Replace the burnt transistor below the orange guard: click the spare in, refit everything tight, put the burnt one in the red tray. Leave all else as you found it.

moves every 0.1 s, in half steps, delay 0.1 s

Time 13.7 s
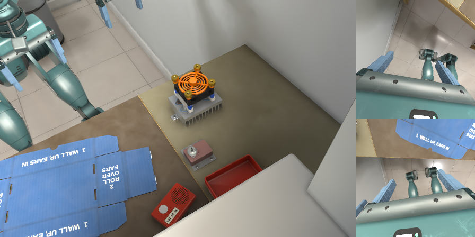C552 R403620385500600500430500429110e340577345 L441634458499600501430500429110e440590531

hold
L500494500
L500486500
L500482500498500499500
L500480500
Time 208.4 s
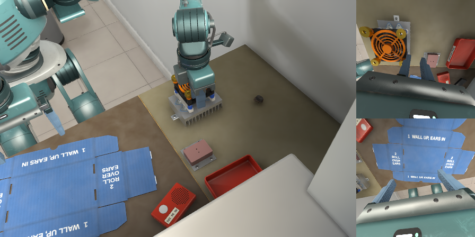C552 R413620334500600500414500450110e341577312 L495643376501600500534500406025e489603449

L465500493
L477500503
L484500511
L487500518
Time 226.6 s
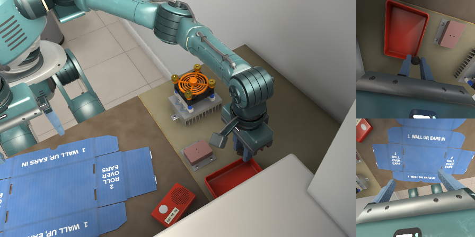C552 R413620334500600500414500450110e341577312 L519656345500600500450500586024e483610410

L481510446
L490512470
L497508489
L499504497
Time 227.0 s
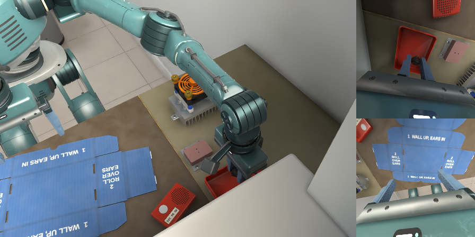C552 R413620334500600500414500450110e341577312 L515658333500600500450500586024e476607398

hold
hold
hold
hold
L500512496
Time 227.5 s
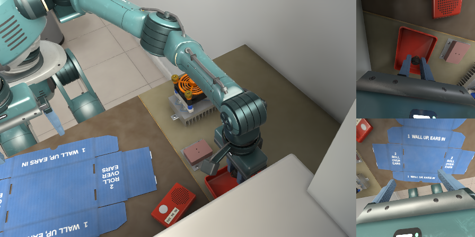C552 R413620334500600500414500450110e341577312 L515658333500600500450500586024e476608398

L502524492
L501534494
L499538497
L500532500
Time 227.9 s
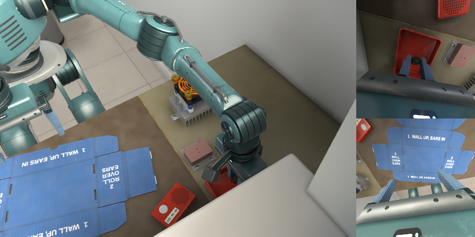C552 R413620334500600500414500450110e341577312 L515664332500600500450500586024e474608395

L501520498
hold
L500506500
hold
hold
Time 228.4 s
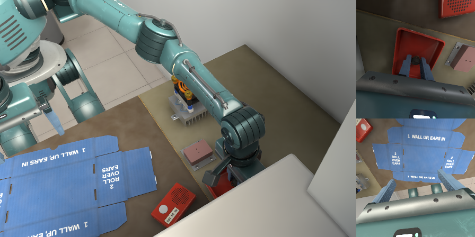C552 R413620335500600500414500450110e341577312 L515667332500600499450501586024e473610394

L500504500
L500502500502500501509
hold
hold
hold
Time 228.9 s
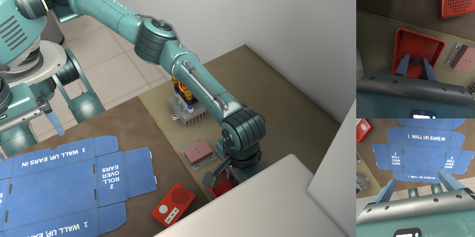C552 R413620334500600500414500450110e341577312 L515667332500600500450500586033e473610394

L500498500
L500486500498492499500
L500470500500484500500
L500446500500482500500
L498420499500482500540
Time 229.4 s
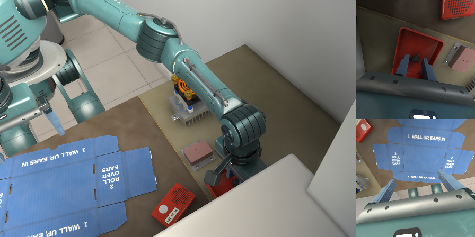C552 R413620335500600500414500450110e341577312 L515664332500600500444500583033e474609395

L499404502500482500540
L493396503500482500540e512450507
L478400513502482501540e517464522
L462408524502480501540e522484537
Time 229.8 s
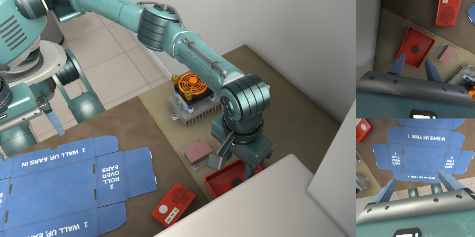C552 R413620334500600500414500450110e341577312 L514644332500600500433500574055e476600396

L448428532500480500540e526502546
L443446533500482500537e526498550
L454468526501482503500e520490537
L471482517501482503500e513488522
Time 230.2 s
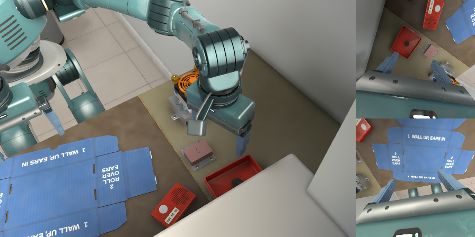C552 R413620335500600500414500450110e341577312 L505628337501600499424501565087e482598405

L485494510e507492516
L495498501e502494501
hold
hold
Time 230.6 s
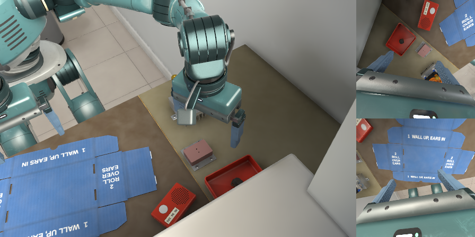C552 R413620335500600500414500450110e341577312 L500624341500600500418500557110e484596409

hold
hold
hold
hold
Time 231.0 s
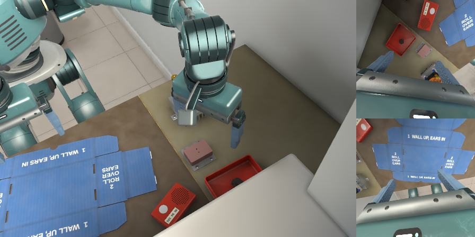C552 R413620334500600500414500450110e341577312 L500625340500600500418500557110e484596409

hold
hold
hold
hold
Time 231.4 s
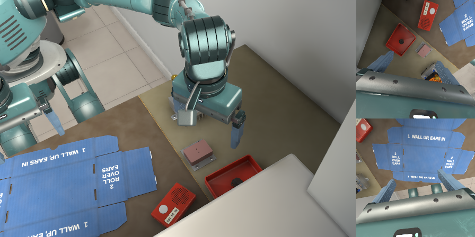C552 R413620334500600500414500450110e341577312 L500625340500600500418500557110e484596408

done
